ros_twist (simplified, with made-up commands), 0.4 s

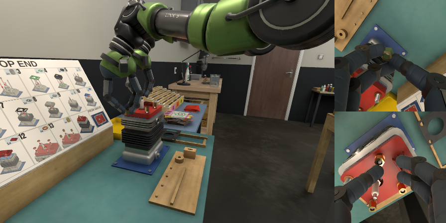R 573 -90 238, -1 -11 -99, -41 -91 10, 16, tips 0 -17 146, 12 16 147, -12 16 147. L 530 73 224, -12 -4 -99, 76 64 -12, 0, tips 0 7 144, 12 -15 147, -12 0 143. Base. Camera 252 468 354, 35 -90 -27, -93 -37 4

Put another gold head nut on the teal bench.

right_twist: {linear: {x: 0.004, y: 0.017, z: -0.001}, angular: {x: -0.03, y: 0.00, z: -0.06}}
right_gripper: {position: 0.016}
right_thumb: {thumb_x: 0.000, thumb_y: 0.000, thumb_z: 0.000}
right_index: {index_x: 0.000, index_y: 0.000, index_z: 0.000}
right_middle: {middle_x: 0.000, middle_y: 0.000, middle_z: 0.000}
left_twist: {linear: {x: -0.051, y: 0.082, z: -0.245}, angular: {x: 0.00, y: -0.01, z: -0.60}}
left_gripper: {position: 0.000}
left_thumb: {thumb_x: 0.000, thumb_y: 0.008, thumb_z: 0.003}
left_index: {index_x: 0.000, index_y: -0.005, index_z: 0.001}
left_middle: {middle_x: 0.000, middle_y: -0.005, middle_z: 0.001}
cmd_vel: {linear: {x: 0.000, y: 0.000}, angular: {z: 0.000}}
